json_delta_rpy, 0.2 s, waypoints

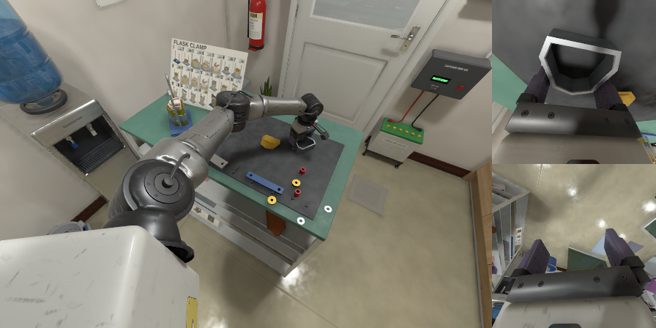R 479 -336 299, 0 0 -100, 0 -100 0, 94. L 485 667 40, 0 1 -100, -93 -36 0, 75. Base. Head 83 53. Camera 169 74 675, 7 60 -80, 99 -12 0

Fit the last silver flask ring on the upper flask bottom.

{"right": {"position": {"x": 0.2, "y": 0.4, "z": 0.0}}, "left": {"position": {"x": 0.1, "y": 1.0, "z": 31.0}, "rotation": {"roll": -0.1, "pitch": -0.1, "yaw": 0.0}, "grip": 0.69}, "base": {"forward": -0.2, "left": 0.1, "turn_left": 0.0}, "head": {"pan": -0.1, "tilt": 0.0}}
